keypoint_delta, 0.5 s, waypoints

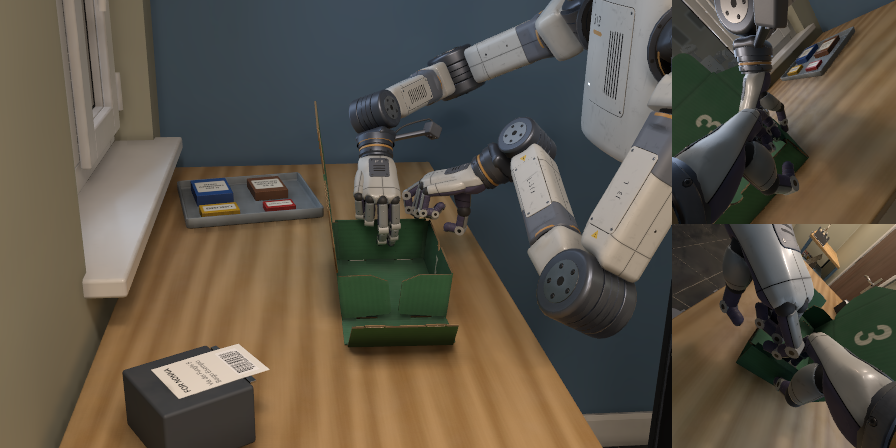R 82 535 1383, -2 100 -2, 4 -2 -100, 3, tips 16 37 121, 25 55 124, 6 55 123, -10 44 54, -22 42 51. L 159 515 1375, -25 96 9, 92 26 -30, 25, tips 17 -19 106, 17 -76 105, 7 -43 74, -10 -40 66, -21 -39 60. Base. Camera 579, 0 35 94, 100 0 0

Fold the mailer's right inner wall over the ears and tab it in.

R498518503505500498505501507t502527488i495486493m499489493r500500501l501500501 L496519501509502494500502497t500500499i499502506m500500500r500499499l500500499 B500500500
